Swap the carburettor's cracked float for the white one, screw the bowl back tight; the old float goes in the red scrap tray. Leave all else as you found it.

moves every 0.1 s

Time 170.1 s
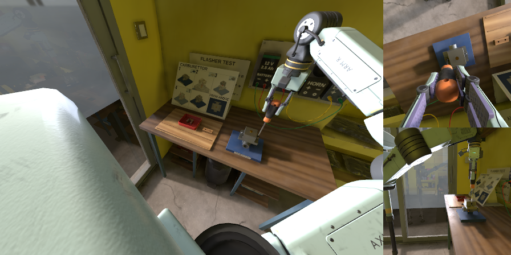C544 R579573354500600500425500566032e590546271

R500506501500504500500e496485492
R499503501500540500500
R500503501500558500500e497491496
R500503501500564500500
R500503501500564501500
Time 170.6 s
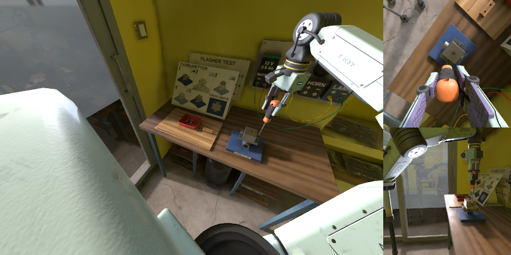C544 R578573354499600500491500600032e588540269

R500503501500564500500
R501503501499564500500e498495498
R501503501499564501500
R501503501500564501500e502503500
R501503500500563500500
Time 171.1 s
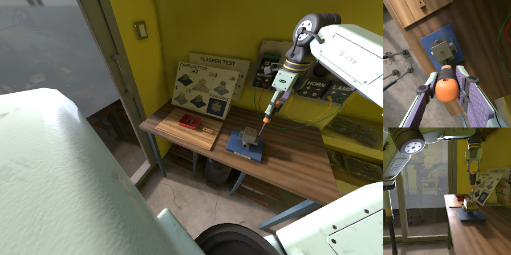C544 R579574355500600501586499551032e586536268

R501503500500562501500e502504501
R501503500500562501500
R501503500500563501500e502504501
R501503500500563501500
R501503500500564501500e502505501
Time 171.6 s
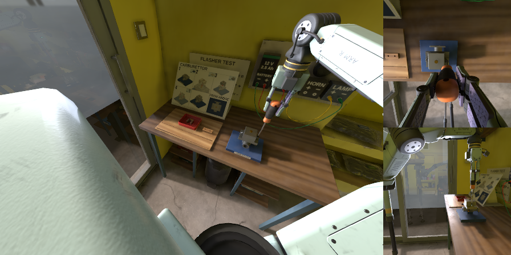C544 R579573355501600501584499446032e586536267

R501503499500564501500
R501503499500564501500e503505501
R501503499500564501500
R500503500500564501500e502505501
R500503500500564500500
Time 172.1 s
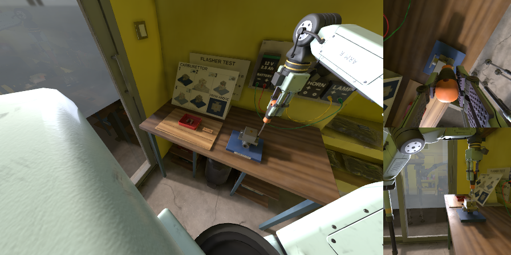C544 R580573354501600500486500401032e586536268

R500503499500563500500e501502500
R500503499500557500500e502502499
R500500499500526500500
R501497500500494500500
R501496500500486500500
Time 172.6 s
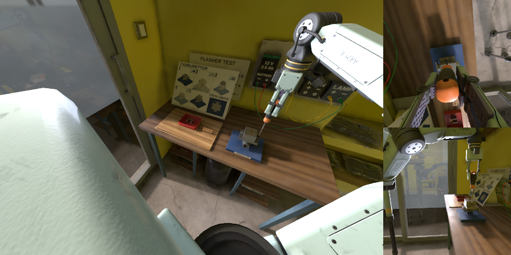C544 R580573354501600500442500418032e586536267

R500497500500493500500
hold
hold
R501500501500475500500
R501500501500450500500
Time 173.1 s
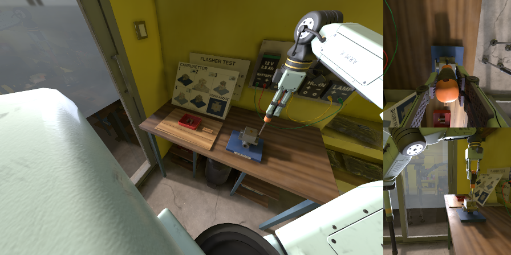C544 R580573354501600500465500406032e587537268

R500500501500439500500
R500499501500438499500
R499499501500438499500
R499500501500437500500
R499500501500438500500e502506502
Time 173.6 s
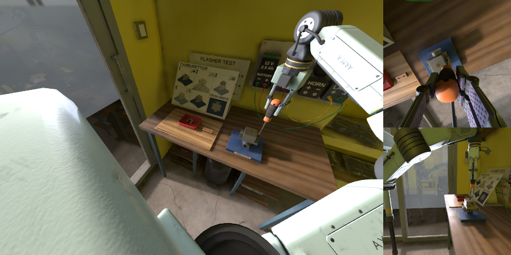C544 R579572355500600501569500428032e589544271

R500500501500439500500
R499500500500438500500e500501500
R499500500500438500500e499498499
R499500500500439500500
R499499500500438500500e499497500
